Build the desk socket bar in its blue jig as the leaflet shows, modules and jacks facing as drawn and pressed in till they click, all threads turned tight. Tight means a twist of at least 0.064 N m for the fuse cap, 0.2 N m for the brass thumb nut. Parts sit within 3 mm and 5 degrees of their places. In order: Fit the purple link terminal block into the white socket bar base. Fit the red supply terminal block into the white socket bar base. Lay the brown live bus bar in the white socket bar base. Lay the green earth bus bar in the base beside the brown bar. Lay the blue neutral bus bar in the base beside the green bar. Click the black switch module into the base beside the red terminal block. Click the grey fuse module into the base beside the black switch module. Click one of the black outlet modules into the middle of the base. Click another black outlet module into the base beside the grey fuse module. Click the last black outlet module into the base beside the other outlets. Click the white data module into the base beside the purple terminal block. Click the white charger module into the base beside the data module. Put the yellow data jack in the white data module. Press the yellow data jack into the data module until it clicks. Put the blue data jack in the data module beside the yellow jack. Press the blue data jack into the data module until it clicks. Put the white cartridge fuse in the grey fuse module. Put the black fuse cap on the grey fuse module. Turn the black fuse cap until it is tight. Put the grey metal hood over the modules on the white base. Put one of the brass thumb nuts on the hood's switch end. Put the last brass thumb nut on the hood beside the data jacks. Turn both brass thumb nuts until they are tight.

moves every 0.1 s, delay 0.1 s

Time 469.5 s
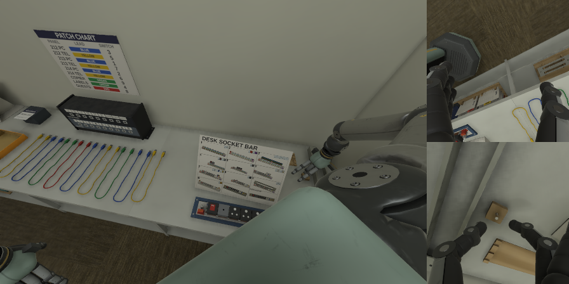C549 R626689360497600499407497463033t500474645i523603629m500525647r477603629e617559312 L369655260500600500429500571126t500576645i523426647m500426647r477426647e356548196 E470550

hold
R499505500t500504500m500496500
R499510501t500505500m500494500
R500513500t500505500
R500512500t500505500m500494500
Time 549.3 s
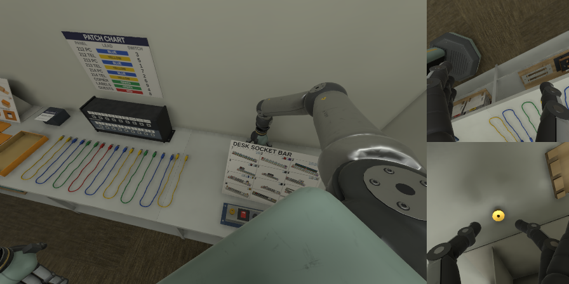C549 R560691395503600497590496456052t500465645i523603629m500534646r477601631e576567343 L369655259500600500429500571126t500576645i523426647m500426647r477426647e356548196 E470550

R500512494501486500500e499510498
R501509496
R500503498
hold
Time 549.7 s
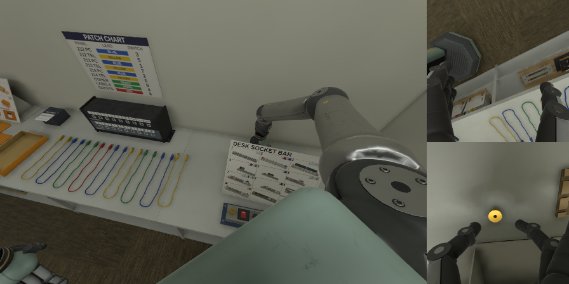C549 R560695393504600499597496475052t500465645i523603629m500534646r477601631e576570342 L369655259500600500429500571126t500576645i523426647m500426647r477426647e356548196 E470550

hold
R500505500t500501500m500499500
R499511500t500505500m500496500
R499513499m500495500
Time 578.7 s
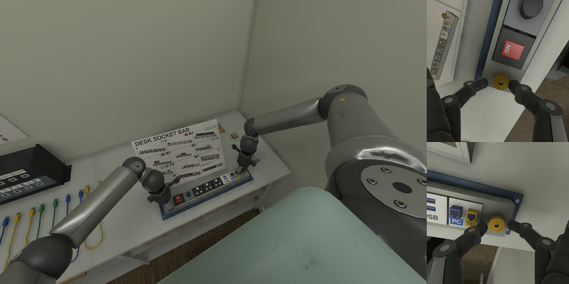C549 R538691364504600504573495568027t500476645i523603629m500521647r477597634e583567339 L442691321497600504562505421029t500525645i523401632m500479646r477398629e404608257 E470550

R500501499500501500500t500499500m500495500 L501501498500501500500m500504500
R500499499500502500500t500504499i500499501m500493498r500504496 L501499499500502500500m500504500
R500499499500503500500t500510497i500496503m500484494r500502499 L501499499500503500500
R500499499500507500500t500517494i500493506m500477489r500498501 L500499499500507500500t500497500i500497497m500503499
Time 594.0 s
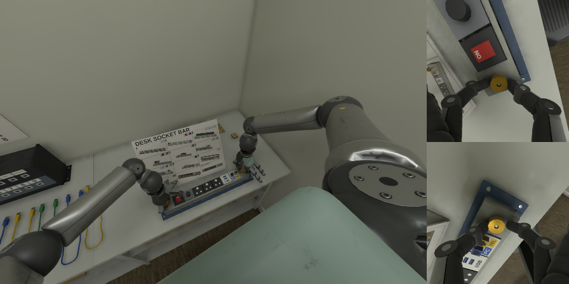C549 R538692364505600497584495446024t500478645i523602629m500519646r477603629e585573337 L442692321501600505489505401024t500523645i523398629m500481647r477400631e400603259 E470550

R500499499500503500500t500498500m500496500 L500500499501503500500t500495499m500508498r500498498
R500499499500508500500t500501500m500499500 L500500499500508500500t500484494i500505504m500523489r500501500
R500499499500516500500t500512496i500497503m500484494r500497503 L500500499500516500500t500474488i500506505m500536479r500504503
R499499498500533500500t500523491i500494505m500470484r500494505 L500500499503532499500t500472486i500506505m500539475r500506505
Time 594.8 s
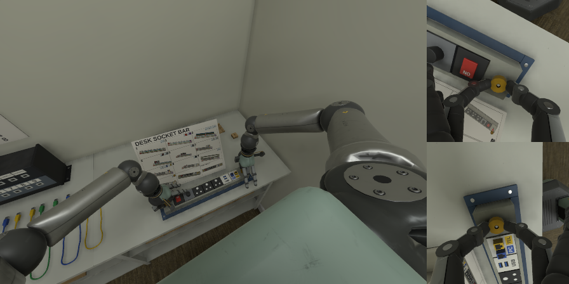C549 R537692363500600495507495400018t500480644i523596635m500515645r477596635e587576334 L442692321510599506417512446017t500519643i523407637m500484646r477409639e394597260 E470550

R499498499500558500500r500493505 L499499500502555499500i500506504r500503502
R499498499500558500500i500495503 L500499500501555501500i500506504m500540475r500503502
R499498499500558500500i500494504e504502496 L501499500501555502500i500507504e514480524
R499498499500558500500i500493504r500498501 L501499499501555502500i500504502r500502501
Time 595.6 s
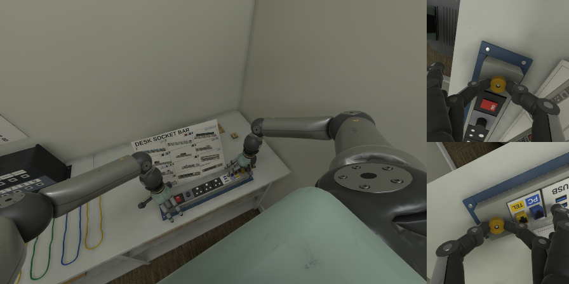C549 R537693364495600501402495519018t500480644i523582643m500515645r477585642e593580329 L441693321502600495463506593017t500519643i523419644m500484646r477414642e401583274 E470550

R499498498500537500500i500496502r500499501 L499499498501556500500m500539475r500503502
R499498499500532500500i500496502r500498501 L499499498501555500500i500502501r500503501e511482514
R499498499500531500500 L498499498501553500500
R499498498500531500500r500501499e498501501 L498499498500545500500
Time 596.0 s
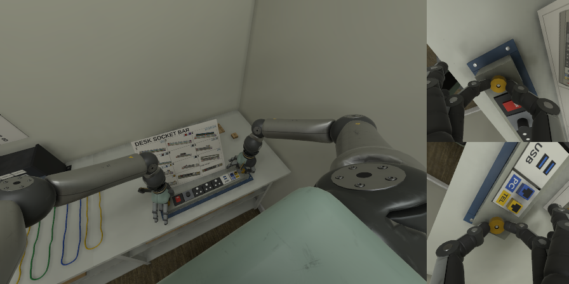C550 R537693364496600503422495562018t500480644i523578645m500515645r477582644e593582327 L441692321498600495540505591017t500519643i523421645m500485646r477418643e404575279 E470550

R499498498500529500500r500500499 L499499498500536500500r500503501
R499498499500519500500m500462477r500499500 L498499498500532499500i500501500r500504502e503498502
L498499498500531499500
Rr500495502 L498499498501530500500e500504499
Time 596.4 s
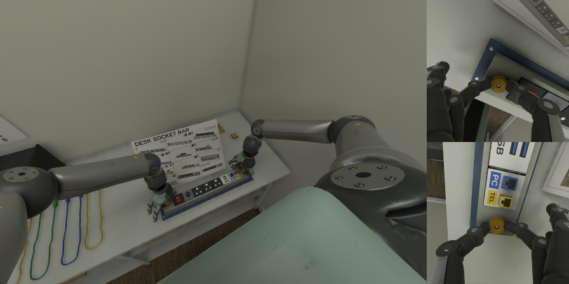C550 R537693364497600504437495578018t500480644i523578645m500515645r477582643e593582327 L441693321496600496579506561017t500520644i523423645m500485645r477421645e406572281 E470550

L499499498501528500500
L499499498500517500500
L499499498500506500500
hold
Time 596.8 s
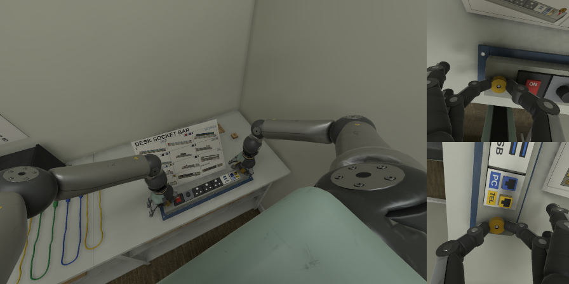C550 R537693364497600504437495577018t500480644i523578645m500515645r477578645e593582327 L441693321495600498590506544017t500520644i523423645m500485645r477422645e406572281 E470550

hold
R499498498500504500500 L499499497500503500500
R499498498500508500500 L499499497500507500500
R499498498501514500500 L499499497500513500500e500504499
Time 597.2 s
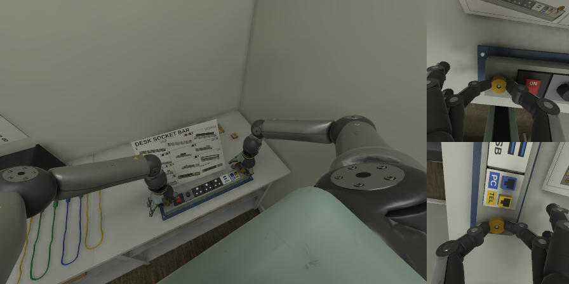C550 R537693364497600504443495582018t500480644i523578645m500516646r477578645e593582327 L441693321495600498593505537017t500520644i523423645m500485645r477422645e406572281 E470550

R498498498501519500500 L499499498500518500500
R498498498500521500500 L498499498500520500500
R497498498500521501500 L498499498500520500500e500501500
R495498497500516501500 L499499497500516500500
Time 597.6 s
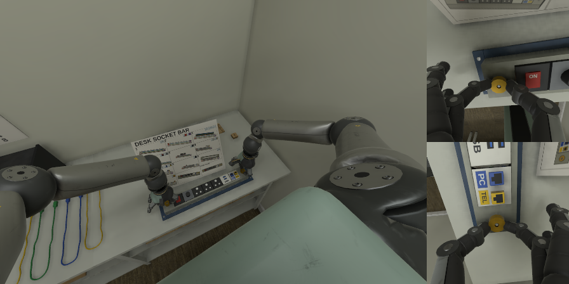C550 R538693364498600505466494594016t500481644i523578645m500515645r477578645e593583326 L440693321494600499599506512017t500520644i523423645m500485645r477422645e405572280 E470550

R494498497500510500500 L499499497500510500500e499505498
R494498497500505500500 L499500497500505500500
hold
hold
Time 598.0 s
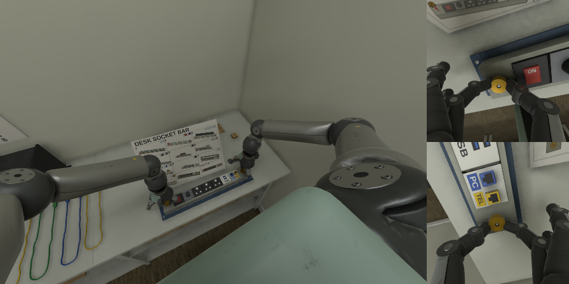C550 R538692364500600506475495597017t500481644i523578645m500515646r477578645e593583326 L441692321494600500600506503017t500520644i523423645m500485645r477422645e404573280 E470550

R495498497500503501500 L498499497500503500500
R494498497500507501500 L498499497500507500500
R494498497500511501500 L498500497500513500500
R494498498500515501500 L498500497500518500500
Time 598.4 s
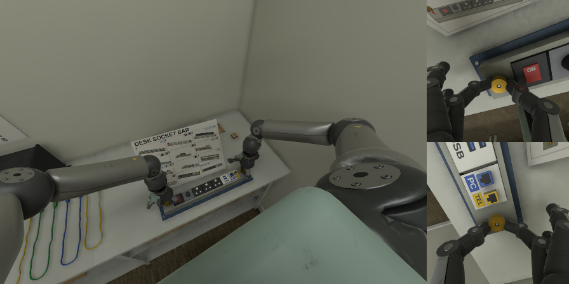C550 R538692364500600506484494599017t500481644i523578645m500515646r477578645e593584326 L441692321494600500600506493017t500520644i523423645m500485645r477422645e404572280 E470550

R495498498500516501500 L498499497500520499500
R496498498500516500500 L498499498500520500500
R497498498500513500500 L498500498500516500500
R498498498500509500500 L498500498500511500500
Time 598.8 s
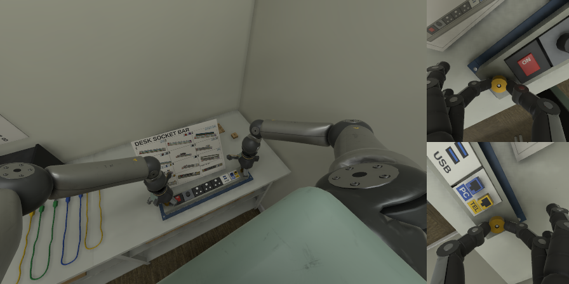C550 R537692364501600505505495600017t500481644i523578645m500516646r477578645e593585326 L441692321495600502594505467018t500520644i523423645m500485645r477422645e405569281 E470550

hold
R497498498500502500500
hold
hold
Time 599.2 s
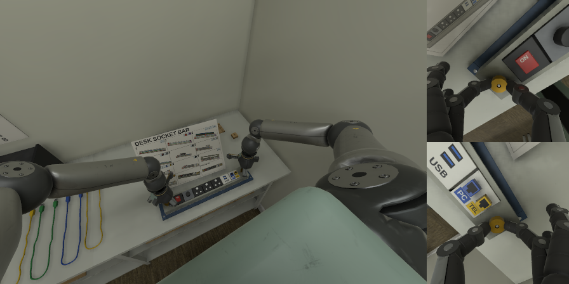C550 R537692364501600505509495599017t500481644i523578645m500516646r477578645e592585326 L441692321495600502593505463018t500520644i523423645m500485645r477422645e405569281 E470550

R498498499500504501500 Lm500538477r500501500
R498498499500508501500
R499498499500516500500
R499498499500522500500
R499498499500519500500
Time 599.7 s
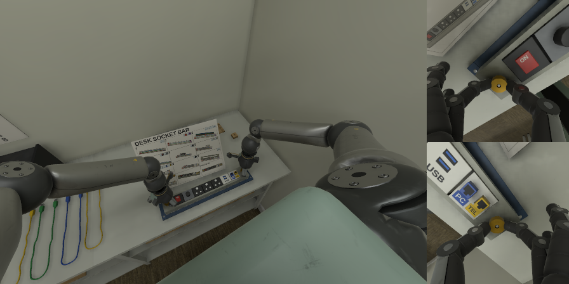C549 R537692364501600505529495596018t500481644i523578645m500516646r477578645e592586326 L441692321495600502593505463018t500520644i523423645m500485645r477423645e405569282 E470550

R499499499500512500500
hold
hold
L499499499500500500500
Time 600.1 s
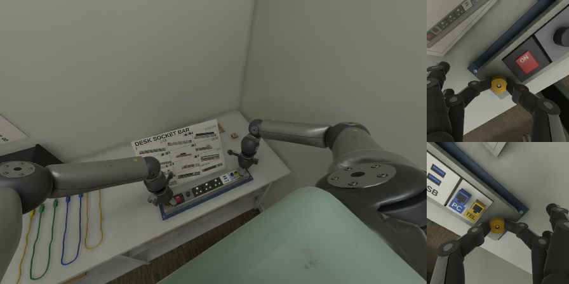C549 R537692364502600505537495593018t500481644i523578645m500516646r477578645e592587326 L441692321495600502593505463018t500520644i523423645m500485645r477423645e406569282 E470550

hold
Rm500461475
hold
L500499499500500500500
hold
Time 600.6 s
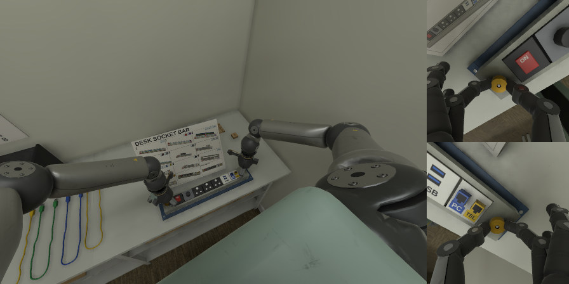C549 R537692364502600505538495592018t500481644i523578645m500516646r477578645e592587326 L441692321495600501593505464018t500520644i523423645m500485645r477423645e406569282 E470550

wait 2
Rt500525488m500462477 Lt500474488m500536478
R500498499500500500500t500513495m500480491 L499499498500500500500t500487495m500519492
R500498499500498500500t500499500m500499500 L498499498501499500500t500501500m500501500
R499497499500497500500m500501500 L498499498501498500500m500499500
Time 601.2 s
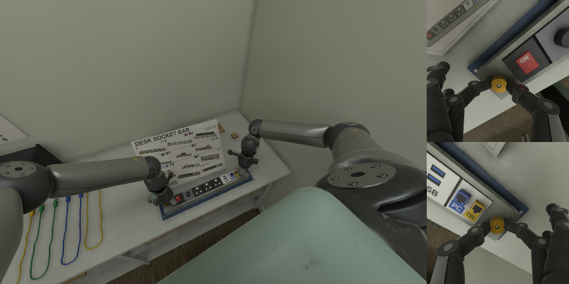C549 R537692364502600505537495593018t500480644i523578645m500516646r477578645e592587326 L441692321495600501594505465018t500521644i523423645m500484646r477423645e406569282 E470550

R499496498501497499500 L498497498500497500500
R500495498501497499500t500500499 L499495498t500500499m500499500
R501493499500498500500t500499500m500501500 L499493499500499500500m500499500
R500489498t500495500i500503499m500505500r500503499 L500489499t500503500m500496500
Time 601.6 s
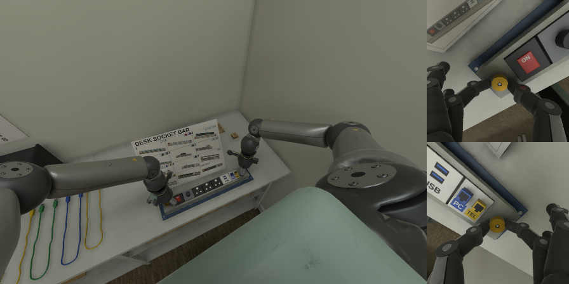C549 R537691364502600505532494594022t500478644i523578645m500518646r477578645e593586326 L441691321495600501595505468023t500524644i523423645m500483646r477423645e405568281 E470550

R500487498i500513493m500507500r500512494 L500487499t500503500
R500491499i500516491r500514492 L500492498i500492496m500495500r500492496
Ri500514492r500514492 Li500486492m500496500r500486493
Ri500512492r500513491 Lt500500501i500486492m500496501r500486492
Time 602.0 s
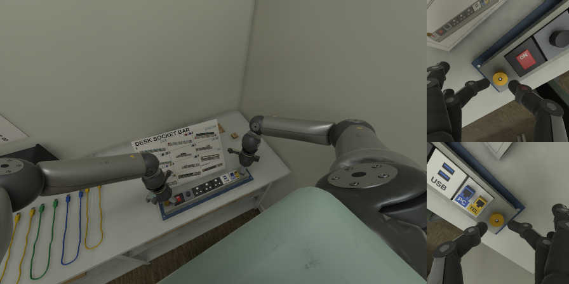C549 R537687364502600505532495594032t500474644i523590639m500524646r477589639e594584326 L441687321495600502595505468029t500526644i523420644m500479646r477420644e404566281 E470550

Ri500508493r500511492 Lt500500501i500487492r500484490
R500498499i500505496 L500498499i500490493r500487491
R500490498i500505495 L500490499i500492494m500499500r500490492
R500481498r500503497 L500481498i500493495
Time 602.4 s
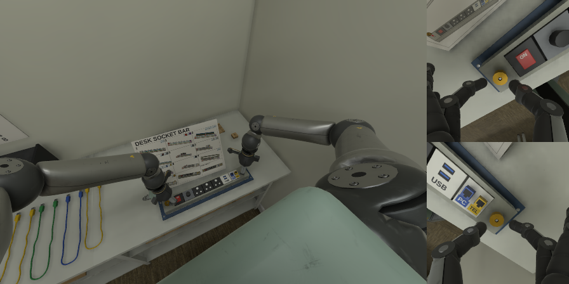C549 R538687364502600505532495595033t500474644i523600632m500525646r477600631e594584326 L441687321495600501595505468032t500526645i523404634m500476647r477401632e404565281 E470550

R502472495 L502472495r500497498
R505468490 L504468490i500496497
R509470482i500502498r500503497 L508470482
R513477476 L512477476
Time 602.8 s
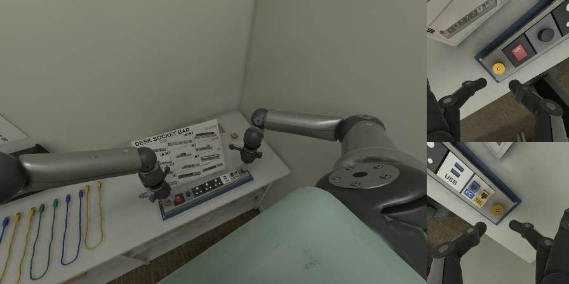C550 R539675361501600505532494594034t500474644i523598633m500525646r477600631e600577325 L442675319495600502595505469033t500526645i523398630m500475647r477399630e400556280 E470550

R513484477i500502498 L512484478
R509490483 L509490483
R504495491i500502498 L505495490
hold
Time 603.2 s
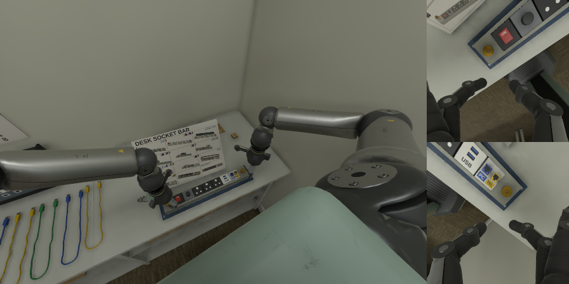C549 R543669354502600505532494594034t500474644i523596635m500525646r477600631e605572322 L447669311495600502595505469033t500526645i523397629m500475647r477397629e398554280 E470550

R499499499i500504497
hold
hold
Ri500504496
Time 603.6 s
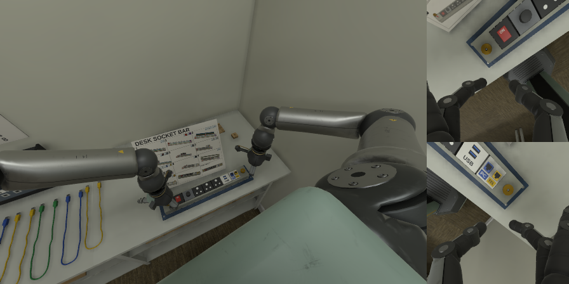C549 R543669353502600505532495595034t500474644i523598633m500525646r477600631e605572322 L447669310495600502595505469033t500526645i523397629m500475647r477397629e398554280 E470550

Ri500504496
hold
hold
hold
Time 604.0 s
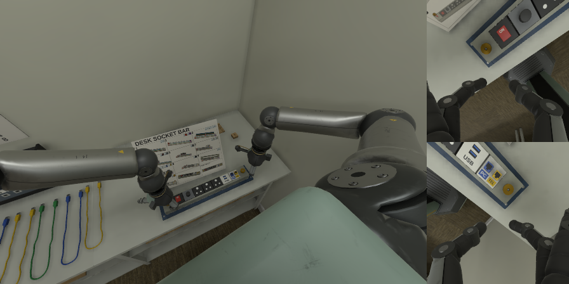C549 R543669353502600505532495594034t500474644i523599633m500525646r477600631e605572322 L447669310495600502595505468033t500526645i523397629m500475647r477397629e398554280 E470550

hold
hold
hold
hold
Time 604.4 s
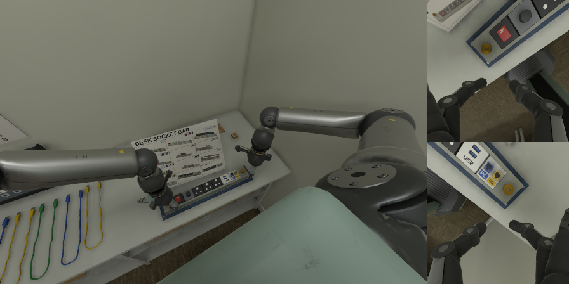C549 R543669353502600505532495595034t500474644i523599633m500525646r477600631e605572322 L447669310495600502595505468033t500526645i523397629m500475647r477397629e398554280 E470550

hold
hold
hold
hold
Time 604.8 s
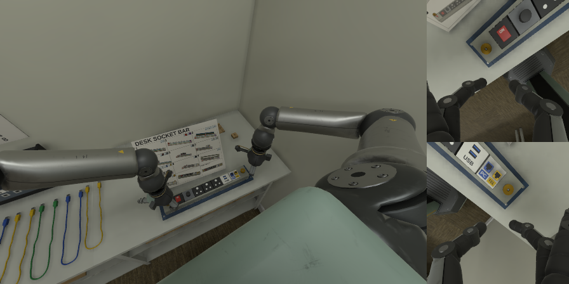C549 R543669353502600505532495595034t500474644i523599633m500525646r477600631e605572322 L447669310495600502595505468033t500526645i523397629m500475647r477397629e398554280 E470550

done
